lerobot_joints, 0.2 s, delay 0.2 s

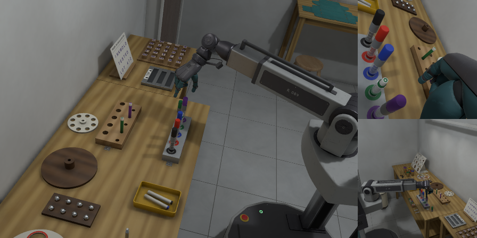R joints 34 94 103 35 -81 -72, 612 -249 172, 0 -1 -100, 81 59 -1, 49, tips 15 0 122, 16 93 121, 6 36 87, -9 32 79, -18 32 70. Torso joints 614. Camera 711 992 1021, -6 -78 -62, -99 -3 13
{"j1.pos": 34.0, "j2.pos": 93.8, "j3.pos": 103.1, "j4.pos": 34.5, "j5.pos": -81.4, "j6.pos": -71.7, "grip.pos": 53, "thumb_x.pos": 15.2, "thumb_y.pos": 0.4, "thumb_z.pos": 122.1, "index_x.pos": 15.7, "index_y.pos": 93.4, "index_z.pos": 121.1, "middle_x.pos": 6.0, "middle_y.pos": 36.3, "middle_z.pos": 87.1, "ring_x.pos": -8.8, "ring_y.pos": 31.8, "ring_z.pos": 78.9, "little_x.pos": -17.9, "little_y.pos": 32.2, "little_z.pos": 70.3, "t1.pos": 613.9}

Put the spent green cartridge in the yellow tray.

{"j1.pos": 29.1, "j2.pos": 91.4, "j3.pos": 71.3, "j4.pos": 34.1, "j5.pos": -76.7, "j6.pos": -69.0, "grip.pos": 33, "thumb_x.pos": 15.2, "thumb_y.pos": 13.9, "thumb_z.pos": 122.1, "index_x.pos": 14.7, "index_y.pos": 82.0, "index_z.pos": 123.2, "middle_x.pos": 5.8, "middle_y.pos": 36.0, "middle_z.pos": 86.4, "ring_x.pos": -8.8, "ring_y.pos": 31.6, "ring_z.pos": 78.2, "little_x.pos": -17.7, "little_y.pos": 32.5, "little_z.pos": 71.1, "t1.pos": 613.9}
